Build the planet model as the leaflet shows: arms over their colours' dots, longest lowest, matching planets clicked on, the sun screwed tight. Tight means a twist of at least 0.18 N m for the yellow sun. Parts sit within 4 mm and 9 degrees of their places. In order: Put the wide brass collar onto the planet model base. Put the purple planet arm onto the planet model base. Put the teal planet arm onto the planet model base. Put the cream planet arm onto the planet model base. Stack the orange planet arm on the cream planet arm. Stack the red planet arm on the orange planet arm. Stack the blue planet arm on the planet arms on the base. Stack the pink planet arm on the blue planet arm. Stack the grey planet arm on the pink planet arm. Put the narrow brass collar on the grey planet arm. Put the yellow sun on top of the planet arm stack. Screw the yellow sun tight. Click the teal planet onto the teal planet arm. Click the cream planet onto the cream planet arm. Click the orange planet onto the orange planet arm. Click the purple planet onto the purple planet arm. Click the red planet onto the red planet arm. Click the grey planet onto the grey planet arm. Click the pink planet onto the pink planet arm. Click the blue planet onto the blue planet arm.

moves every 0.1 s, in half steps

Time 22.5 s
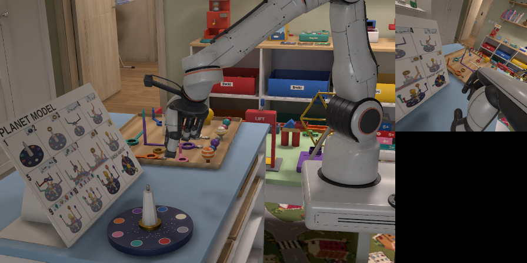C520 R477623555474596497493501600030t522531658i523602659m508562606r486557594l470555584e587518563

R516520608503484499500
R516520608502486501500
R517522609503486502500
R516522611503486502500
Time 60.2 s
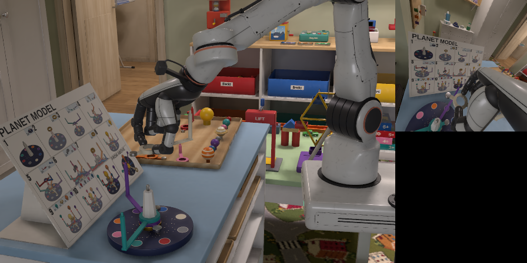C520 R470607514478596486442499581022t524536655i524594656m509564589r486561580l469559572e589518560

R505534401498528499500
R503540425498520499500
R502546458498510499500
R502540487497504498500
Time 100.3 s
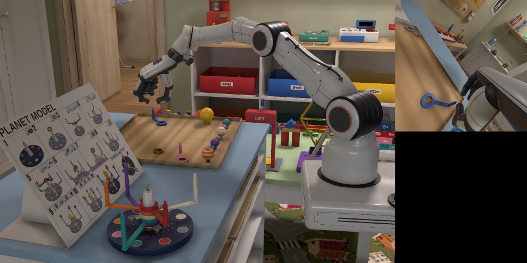C520 R454634711491599513401493484011t524544654i525590656m509562606r486557594l470556584e554562631

hold
R499514497
R497530498498500499500
R497536498
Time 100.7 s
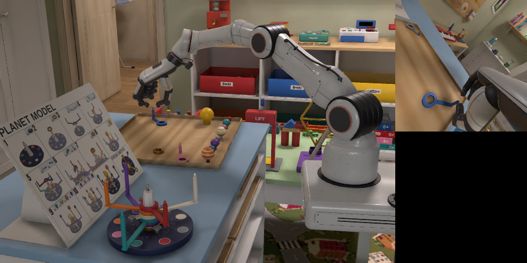C520 R453639711492599512401494484011t524544654i525590656m509562606r486557594l470556584e554564632

R498528499
R502524497
R501520498
R501510498
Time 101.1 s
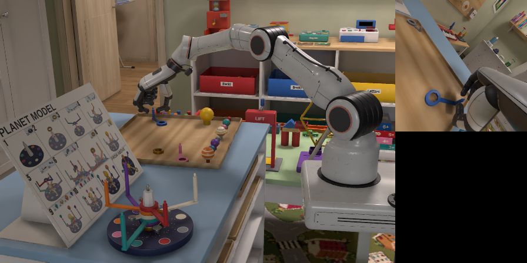C520 R453644710492599512401494484011t524544654i525590656m509562606r486557594l470556584e553566633

hold
hold
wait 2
Rt500505500i500496500
hold
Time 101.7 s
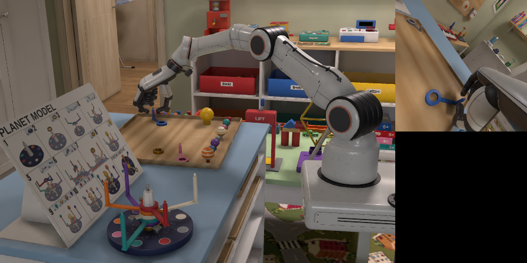C520 R453644710492599512401494484009t524545654i525589656m509562606r486557594l470556584e553566633

Ri500495500
Rt500502500i500495500
Rt500502500i501495500
Rt500502500i501495500
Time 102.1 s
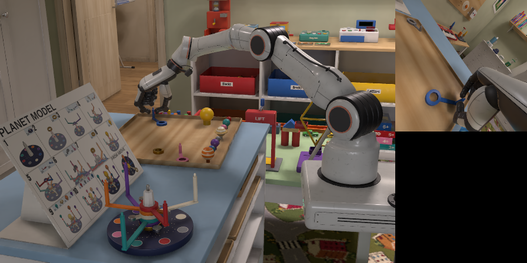C520 R453644710492599512401494484002t524549654i525584657m509561605r486557594l470556584e553566633

Rt500503500i501495500
Rt500503500i500495500
Rt500504500i500495500
Rt500501499i500498498
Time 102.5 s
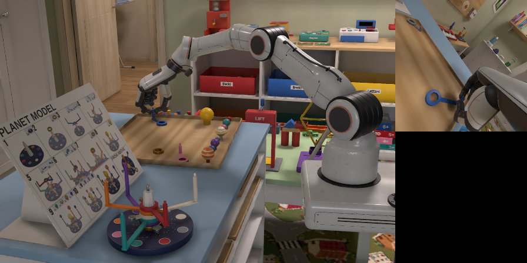C520 R453644710492599512401494484000t524552655i526579658m509561605r486557594l470556584e553566633

Rt501504497i501495496m500500496r500500497l500500497
Rt502508495i502491494m500499495r500500496l501500496
R501490498t501509496m500500495r500500496l501501496
R501476498t501509496i502491496m500500495r500500496l501501496
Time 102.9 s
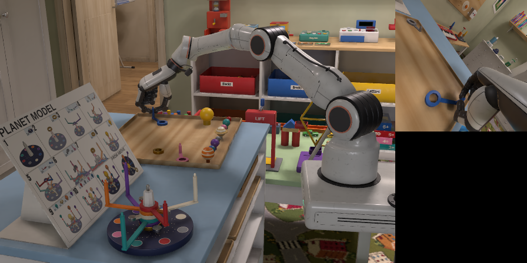C520 R453644710492599512401494484000t525552653i527578656m509561601r486557590l470556581e553566633

R502470482500502500500i501491496m500500495r500500496
R506474453500506500500m500500496r500501496l500501497
R508480425501508498500m500500496r500501496l500501497
R511480406501510498500m500500496r500501496l500501497
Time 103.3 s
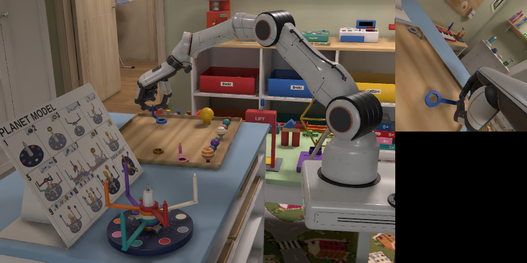C520 R454638699492599513401494489000t524552654i526577656m509561594r486558584l470558576e556554625

R514480395500512500500m500500496r499501496l500501497
R514478391500514500500m500501497l500501497
R514480391499514497500m500502498r499502498l500501498
R514480388499512497500
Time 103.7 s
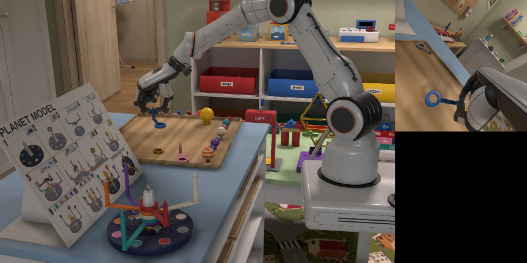C520 R457634675493599514400493500000t524552654i526577656m509563590r486559580l469559573e563535608

R514480391498512499500
R514480391498512499500m500501499r500502499
R513480390498512496500
R514480388498512496500
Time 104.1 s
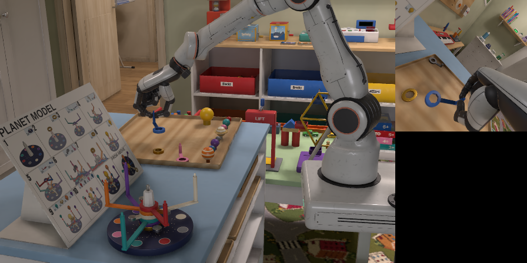C520 R460630652495599515401493510000t524552654i526577656m509564589r486561580l469559572e571525593

R514480391498512499500
R514480395498512499500
R512480401499512497500
R510482408499510497500
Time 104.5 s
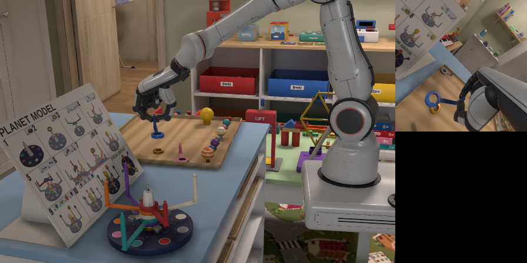C520 R463626629496599515402493519000t524552654i526577656m509564589r486561580l469559572e581519580

R511484410499510497500
R511484413498512499500
R511482406498512499500
R512482401498512499500
